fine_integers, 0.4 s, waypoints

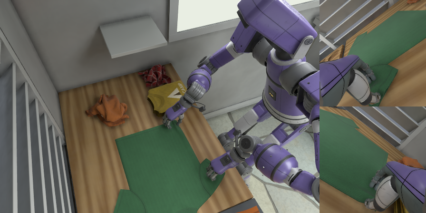R 467 -119 816, 1 0 -100, 100 0 1, 30, tips 15 24 124, 21 69 125, 4 69 125, -12 69 122. L 392 175 816, 0 0 -100, -100 0 0, 31, tips 15 -24 124, 21 -70 125, 4 -70 125, -12 -69 122. Base. Camera 778 496 1823, -22 -58 -78, -93 36 0
46660,-11884,81579,22150,22188,75,2971,1536,2426,12436,2094,6878,12534,411,6918,12503,-1241,6901,12179,39180,17498,81591,22211,-22198,0,3133,1461,-2366,12431,2090,-7026,12485,417,-6971,12482,-1235,-6878,12172,0,0,0

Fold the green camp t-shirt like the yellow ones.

46847,-11956,81579,22216,22236,5,1631,1543,3058,12442,2092,6076,12542,411,6121,12506,-1241,6130,12180,39625,17539,81391,22222,-22198,-4,1978,1455,-3050,12439,2087,-6531,12486,418,-6320,12488,-1235,-6042,12174,-2,0,0
